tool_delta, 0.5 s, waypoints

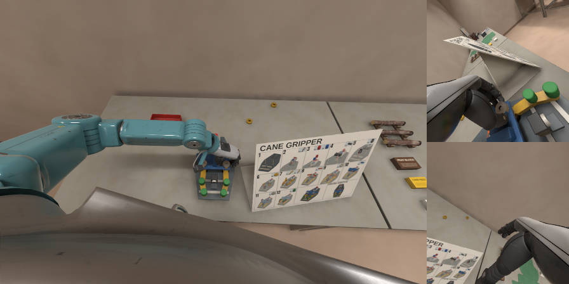R 450 129 204, 0 100 0, 26 0 97, 96, tips 15 -12 123, 21 106 124, 4 106 125. L 51 558 256, -1 100 0, -99 -1 -13, 22, tips 13 -28 124, 24 -65 125, 7 -65 124. Base. Head 15 57. Camera 1426, 0 84 54, 100 0 0

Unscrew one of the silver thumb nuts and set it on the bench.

R499499500 L499498499501501376485t506480494i498509497m500507497 B500500500 E499500
